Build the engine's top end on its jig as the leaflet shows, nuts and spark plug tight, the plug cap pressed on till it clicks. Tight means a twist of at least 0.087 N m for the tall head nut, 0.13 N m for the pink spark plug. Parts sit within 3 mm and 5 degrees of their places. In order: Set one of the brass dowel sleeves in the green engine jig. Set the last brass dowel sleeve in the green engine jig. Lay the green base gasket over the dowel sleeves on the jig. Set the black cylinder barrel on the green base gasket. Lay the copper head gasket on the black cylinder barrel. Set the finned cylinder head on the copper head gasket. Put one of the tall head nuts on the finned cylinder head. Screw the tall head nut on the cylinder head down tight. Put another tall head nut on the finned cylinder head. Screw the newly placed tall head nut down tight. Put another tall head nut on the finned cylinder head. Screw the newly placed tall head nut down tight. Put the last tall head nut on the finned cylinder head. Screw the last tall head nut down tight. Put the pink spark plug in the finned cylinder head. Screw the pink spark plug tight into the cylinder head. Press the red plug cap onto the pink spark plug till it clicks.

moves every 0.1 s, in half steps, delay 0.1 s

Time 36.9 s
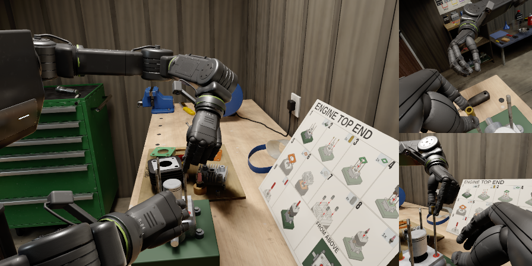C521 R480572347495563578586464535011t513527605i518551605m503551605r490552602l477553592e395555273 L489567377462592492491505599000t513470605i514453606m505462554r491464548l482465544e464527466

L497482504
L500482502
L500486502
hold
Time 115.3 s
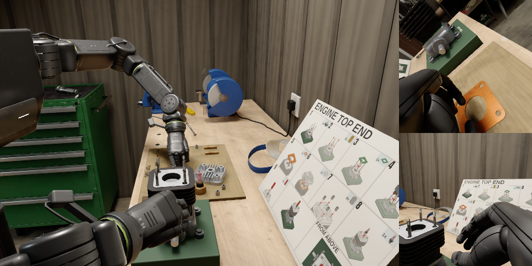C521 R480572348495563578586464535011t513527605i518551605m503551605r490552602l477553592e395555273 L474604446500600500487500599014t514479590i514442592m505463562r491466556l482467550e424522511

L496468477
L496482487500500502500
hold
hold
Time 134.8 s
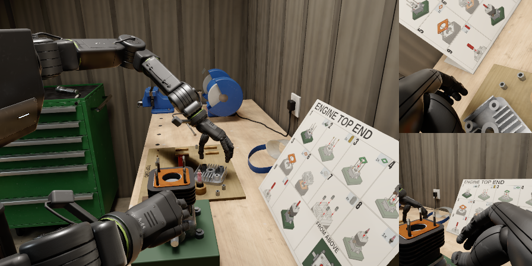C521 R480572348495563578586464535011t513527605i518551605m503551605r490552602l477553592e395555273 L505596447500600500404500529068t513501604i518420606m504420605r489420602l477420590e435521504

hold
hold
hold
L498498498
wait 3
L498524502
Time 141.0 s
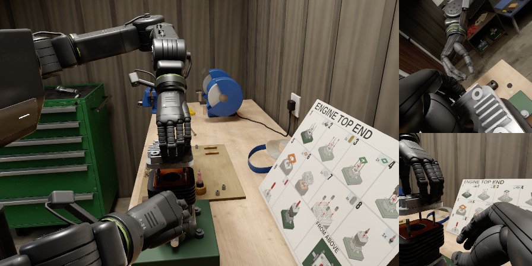C521 R480572348495563578586464535011t513527605i518551605m503551605r490552602l477553592e395555273 L480560380500600500491500600052t512491605i517427606m503426605r489426602l477431592e460506474

hold
L498498502
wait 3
L497496504
hold
hold
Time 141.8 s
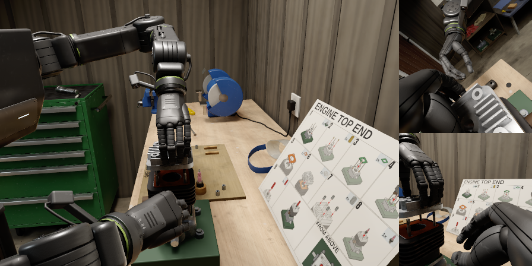C521 R480572347495563578586464535011t513527605i518551605m503551605r490552602l477553592e395555273 L480560380500600500491500600052t512491605i517427606m503426605r489426602l477431592e460506474

hold
L498498502
L498502502
L498508502
L496510499502498498500
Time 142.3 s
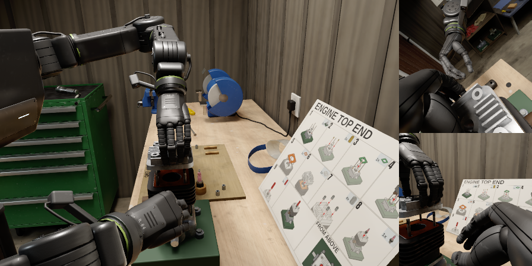C521 R480572347495563578586464535011t513527605i518551605m503551605r490552602l477553592e395555273 L480561380500600500491500600052t512491605i517427606m503426605r489426602l477431592e460507474

L496512499
L496512499
L498512502t502469493
L498512502
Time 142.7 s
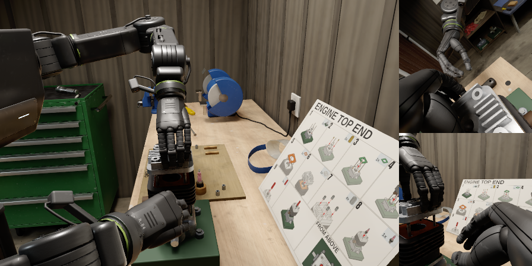C521 R480572347495563578586464535011t513527605i518551605m503551605r490552602l477553592e395555273 L480563380500600501490499599052t513491605i517427606m503426605r489426602l477431592e460507474

L498512502
L496512501
L496512501
L496512501
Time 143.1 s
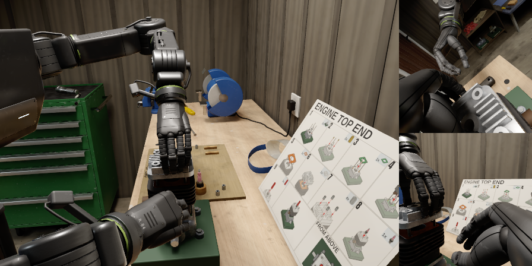C521 R480572347495563578586464535011t513527605i518551605m503551605r490552602l477553592e395555273 L480566380500600501490499599052t513491605i517427606m503426605r489426602l477431592e460508474

L498512502
L498512502
L498512502
L498512502
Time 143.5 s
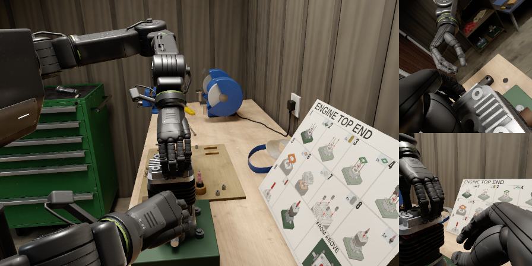C521 R480572347495563578586464535011t513527605i518551605m503551605r490552602l477553592e395555273 L480568380500600501490499599052t513491605i517427606m503426605r489426602l477431592e461510473

L498512502
L498512502
L498508502
hold
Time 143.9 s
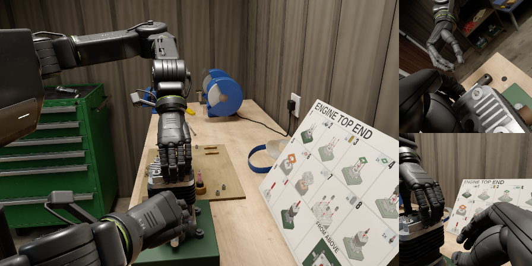C521 R480572347495563578586464535011t513527605i518551605m503551605r490552602l477553592e395555273 L480571380500600501490499599052t513491605i517427606m503426605r489426602l477431592e461511473

L498496502
hold
hold
hold
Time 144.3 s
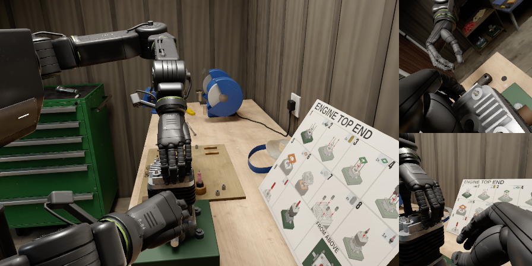C521 R480572347495563578586464535011t513527605i518551605m503551605r490552602l477553592e395555273 L480571380500600501490499599052t513491605i517427606m503426605r489426602l477431592e461511473

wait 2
L498500502t500478496i500512499m500507499r500503500
Lt500493500i500503500m500502500r500501500
Lt500501500i500499500m500499500r500499500l500499500
Lt500501500i500499500m500499500r500498500l500498500
Lt500501500i500498500m500498500r500498500l500497500
Lt500502500i500498500m500498500r500497500l500497500
Lt500507499i500494500m500494500r500494500l500493499
Lm500496500r500496500l500494499
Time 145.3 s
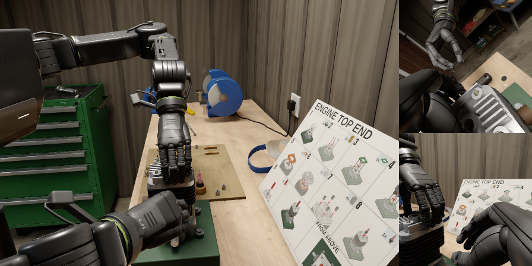C521 R480572347495563578586464535011t513527605i518551605m503551605r490552602l477553592e395555273 L480571380500600501490499599062t513496604i517422606m503422605r489421602l477425591e461511473

L498494502t500504500i500498500m500499500r500499500
L498478502i500501500m500502500r500503500
L498462502t500499501i500503500
L498450502t500499500m500502500
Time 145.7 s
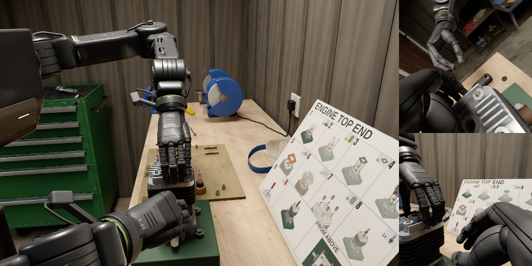C521 R480572347495563578586464535011t513527605i518551605m503551605r490552602l477553592e395555273 L480568380500600501490499599066t513500604i517421606m503421605r489422602l477421590e461510474

L496450501
L498464502
L498480502
hold
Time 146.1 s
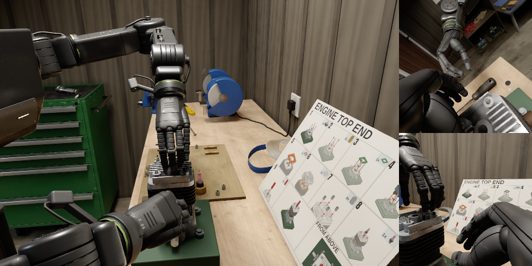C521 R480572347495563578586464535011t513527605i518551605m503551605r490552602l477553592e395555273 L480562380500600501490499599064t513499604i517422606m503422605r489422602l477421590e460507474

hold
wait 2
Lt500501500i500498500m500506499r500502500
Lt500505500i498494500m500520492r501518497l501508502
Lt500509500i497491499m501536475r501534483l504530499
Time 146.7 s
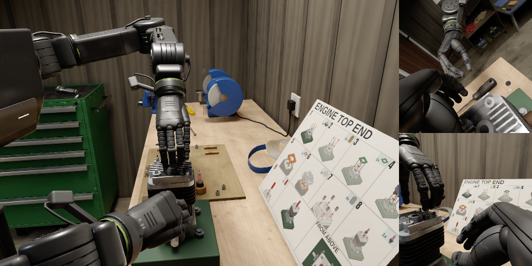C521 R480572347495563578586464535011t513527605i518551605m503551605r490552602l477553592e395555273 L480562380500600501490499599063t513501604i517419606m503431603r489428602l477424591e460507474

Lt500509499i496492498m502532462r502538464l506545480
Lt500506499m501516470r502524461l504534463
Lm501505484r501509475l502514465
Lm501501494l499499481
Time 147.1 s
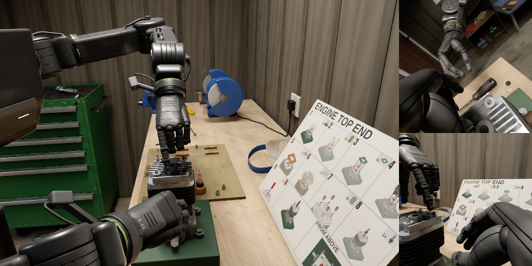C521 R480572347495563578586464535011t513527605i518551605m503551605r490552602l477553592e395555273 L480562380500600501490499599061t513510603i513411604m505462565r491466561l482469558e460507474

Lm500501497l500499495
L500492502500498500500t500497501i500508501r500500497l500499496
L506464509500492500500t500492501i500514494
L516444520498484500500t500490497i500516488
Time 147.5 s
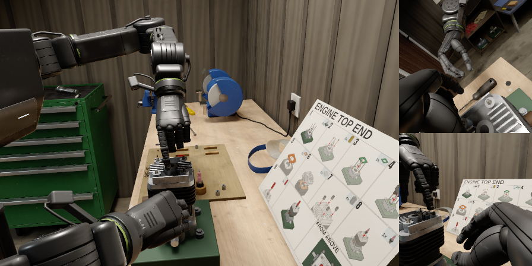C521 R480572347495563578586464535011t513527605i518551605m503551605r490552602l477553592e395555273 L480560380500600501489499599052t513507604i513421604m505463562r491467556l482467550e460507474

L532464535498472500500t500489492i500511488e483476523
L545504548500462500500t500489487i501510493e484494527
L554538556500454500500t500489489i501510498e484504531
L558550558500452500500t500488494i501510500
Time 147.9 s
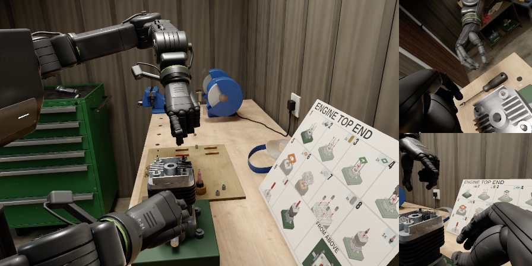C521 R480572347495563578586464535011t513527605i518551605m503551605r490552602l477553592e395555273 L487558387500600501470499595029t513492593i514436592m505463562r491467556l482467550e457505479

L560554559500450500500t501489498i501505500
L558554558500450500500t501491500i500502500
L555554560500450498500t500498499i500504498m500500499r500499499
L553552560500450498500t500503500i500502500m501500500
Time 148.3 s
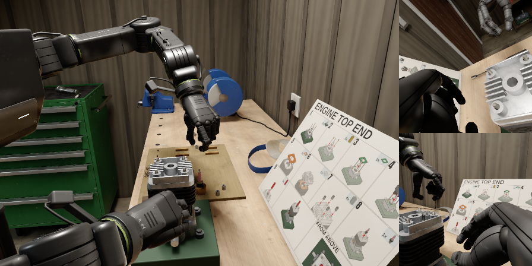C521 R480572348495563578586464535011t513527605i518551605m503551605r490552602l477553592e395555273 L497567396499600500444499583015t514481591i514442591m505463562r491466556l482467550e455508483

L547554558500450498500t500499499
L542554557500450498500t501497500m500500501
L536554556500450498500
L531554557500450498500t500494498i501507497m500500499r500500499l501500499
